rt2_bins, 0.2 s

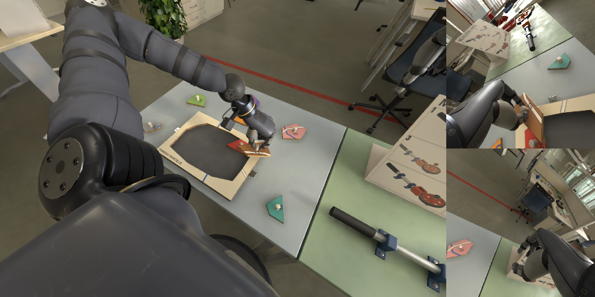R 611 13 332, 0 0 -100, 100 0 0, 12, tips 15 28 124, 16 66 126, 6 43 74, -10 40 66, -21 39 60. L 428 215 82, 0 0 -100, -48 88 0, 3, tips 15 -33 124, 16 -58 126, 7 -45 67, -10 -41 59, -21 -41 54. Base. Head 45 55. Camera 101 51 563, 40 41 -82, 71 -70 0

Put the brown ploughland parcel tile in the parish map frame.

0 128 128 128 128 128 128 223 128 128 128 128 128 128 128 128 128 128 128 128 128 128 128 118 139 128 128 128 83 255 128 128 128 128 128 128 128 128 128 128 128 128 128 128 128 128 128 128 128 128
